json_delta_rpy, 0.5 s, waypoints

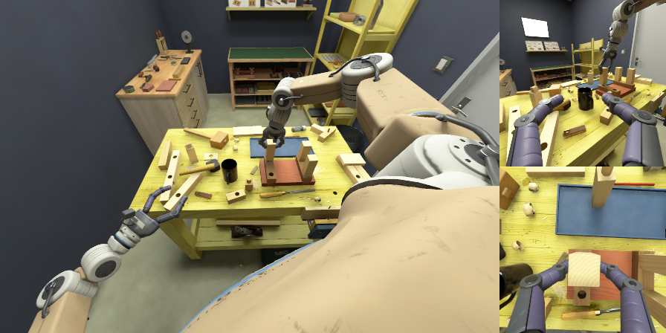R 468 -509 1054, 27 -21 -94, -61 -79 -1, 31, tips 0 -23 145, 0 25 146. L 465 -56 1101, 31 -95 0, -95 -31 0, 60, tips 0 38 146, 0 -38 146. Base. Head -40 48. Camera 76 -53 1574, 51 -43 -74, -64 -77 0

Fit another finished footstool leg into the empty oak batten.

{"right": {"position": {"x": 0.2, "y": 0.1, "z": -18.0}, "rotation": {"roll": 0.4, "pitch": 0.4, "yaw": 0.0}, "grip": 0.13, "thumb": {"thumb_x": 0.0, "thumb_y": 26.1, "thumb_z": -11.5}, "index": {"index_x": 0.0, "index_y": -38.3, "index_z": -18.3}}, "left": {"position": {"x": 0.1, "y": -0.1, "z": -0.1}, "rotation": {"roll": -0.1, "pitch": 0.0, "yaw": 0.0}, "grip": 0.48, "thumb": {"thumb_x": 0.0, "thumb_y": -0.1, "thumb_z": 0.0}, "index": {"index_x": 0.0, "index_y": -0.2, "index_z": 0.0}}, "base": {"forward": 0.0, "left": 0.1, "turn_left": 0.0}}
